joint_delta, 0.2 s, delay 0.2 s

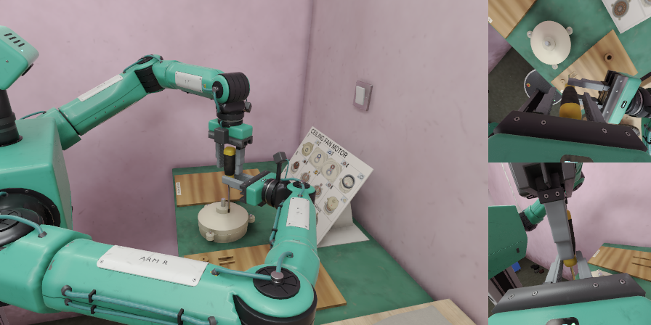R joints 89 44 -96 94 0 65 -97, 540 -54 262, -42 91 -3, 91 42 0, 26. L joints 116 11 -95 88 -65 91 -79, 538 -50 296, -1 1 -100, 42 -91 -1, 54. Torso joints 624. Base. Camera 207 -744 651, 43 80 -41, 88 -47 2

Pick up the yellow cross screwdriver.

R500500500500500500500489 L499500497501500497500460 B500500500
